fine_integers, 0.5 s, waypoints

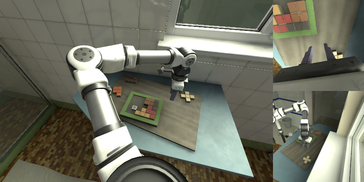R 696 -78 79, -1 1 -100, 100 -1 -1, 38. Base. Camera 248 17 555, 67 15 -73, 21 -98 0
69597,-7823,7936,-22213,-22044,-30,3762,0,0,0

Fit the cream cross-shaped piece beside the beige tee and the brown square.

75543,-15165,5362,-21512,-22758,-24,3762,-6,-8,-1
